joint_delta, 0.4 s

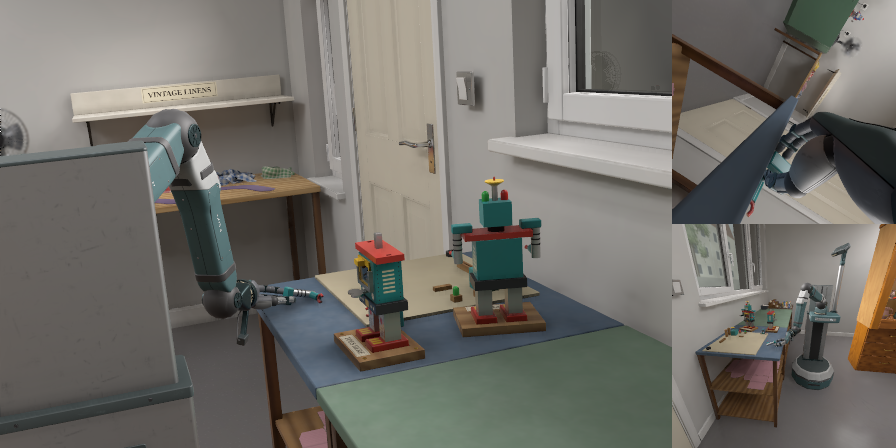R joints 37 57 112 -67 -80, 547 -406 20, 25 -93 -27, 97 26 1, 31, tips 15 23 124, 24 70 125, 7 70 126. Torso joints 555. Base. Camera -1101 -76 557, 94 -26 -22, -29 -95 -8

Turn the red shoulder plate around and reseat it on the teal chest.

R500466518516500501t500499500i500500500m500501500 B500500500
